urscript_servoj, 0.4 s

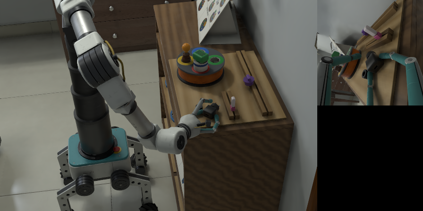R joints 53 81 -120 89 39 55 -165, 457 -399 39, 62 74 -27, -17 -21 -96, 55, tips 0 -34 199, 30 17 199, -29 17 200. Torso joints 448. Base. Camera 113 -1674 1174, 9 76 -64, 99 -16 -5
servoj([0.9319, 1.4137, -2.0924, 1.5474, 0.6843, 0.9594, -2.8780])
rq_move(174)
set_thumb([0.000, -0.034, 0.199])
set_index([0.030, 0.017, 0.199])
set_middle([-0.029, 0.017, 0.200])
set_torso([0.448])
set_base([0.000, 0.000, 0.0000])

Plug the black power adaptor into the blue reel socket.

rq_move(196)
set_thumb([0.000, -0.026, 0.199])
set_index([0.026, 0.015, 0.199])
set_middle([-0.023, 0.014, 0.200])
set_base([0.000, 0.000, 0.0001])
